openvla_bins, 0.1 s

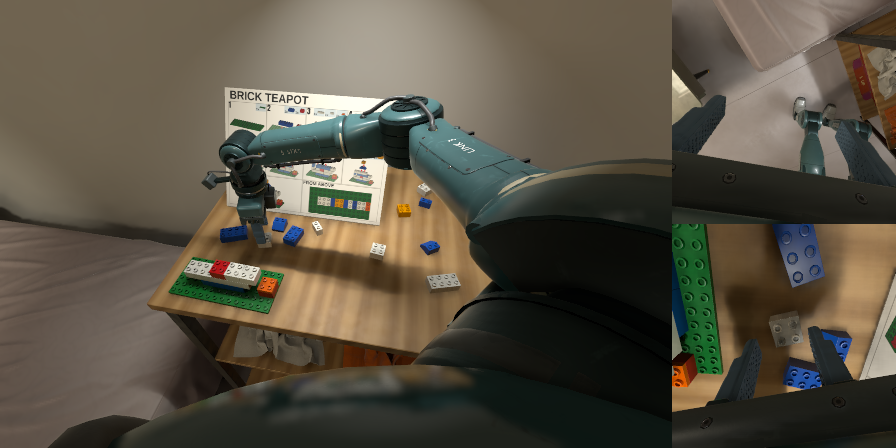R -173 13 674, -1 70 72, -10 -71 69, 48. L -548 158 193, 0 69 72, 78 -45 44, 110. Base. Head -39 46. Camera 545, 0 -69 -72

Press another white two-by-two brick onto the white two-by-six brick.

128 128 128 128 128 128 110 128 128 128 128 128 128 255 128 128 128 128 128
